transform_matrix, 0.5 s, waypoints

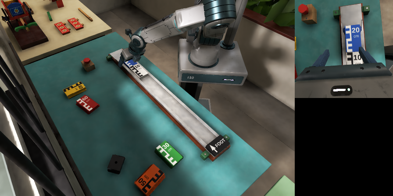R 145 -402 85, -32 -38 -87, -68 73 -7, 90. Base. Camera 998 -218 785, -65 -6 -75, -9 100 -1
matrix: -0.665 -0.677 -0.316 0.145 -0.568 0.732 -0.376 -0.402 0.486 -0.070 -0.871 0.085; gripper: 0.090
base: 0.000 0.000 0.000

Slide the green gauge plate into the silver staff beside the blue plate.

matrix: -0.738 -0.635 0.228 0.327 -0.663 0.621 -0.417 -0.356 0.123 -0.459 -0.880 0.091
